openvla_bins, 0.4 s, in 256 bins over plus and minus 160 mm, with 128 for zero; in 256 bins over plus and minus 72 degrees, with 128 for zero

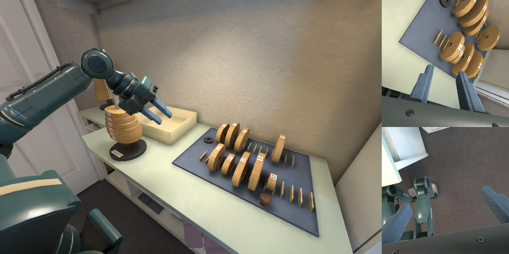R 449 210 35, 0 88 47, 83 26 -50, 110. L -89 -32 447, 63 56 54, 78 -44 -44, 36. Base. Head 34 28. Camera 424, 0 -88 -47

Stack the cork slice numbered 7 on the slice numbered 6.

128 128 128 128 128 128 255 191 134 141 126 131 157 83 128 128 128 128 128
